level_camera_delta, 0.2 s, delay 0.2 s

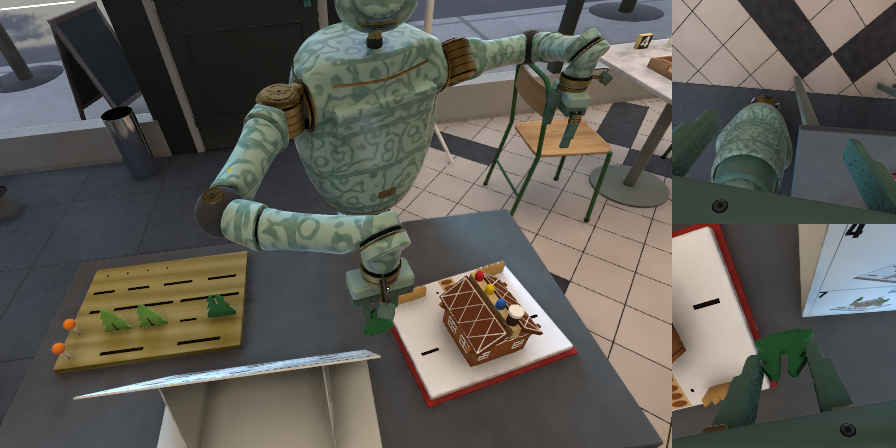R 39 637 419, -1 100 1, -97 0 -26, 39. L 550 563 913, 0 100 0, -4 0 -100, 110. Base. Camera 763, -5 69 73, 100 7 0

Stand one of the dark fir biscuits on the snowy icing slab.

R593512482499496499498 L500500500500500500500 B500500500
